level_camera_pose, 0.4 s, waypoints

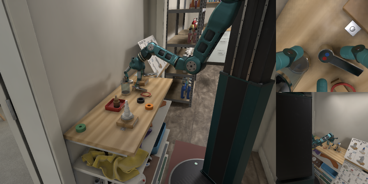R -38 416 1037, -22 97 4, 96 23 -16, 65, tips 0 -41 152, 35 20 152, -36 21 153. Base. Camera 1381, -1 43 90, 100 3 0
R491604509478597504596523484065t500500500i500500500m500500500 B500500500

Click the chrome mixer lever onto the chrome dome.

R491613509477597504596523485065i500501500
